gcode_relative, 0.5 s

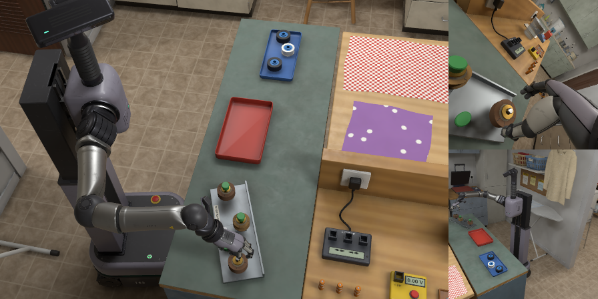R 488 -494 1011, 0 0 -100, 97 -25 0, 66, tips 12 1 104, 20 79 105, 5 79 105, -8 34 56. Base. Camera 560 -1156 2381, -6 60 -80, 100 1 -7

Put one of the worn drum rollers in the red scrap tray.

G91 G1 X1.5 Y-3.0 Z-1.9 A0.0 B0.0 C0.0 S68.9
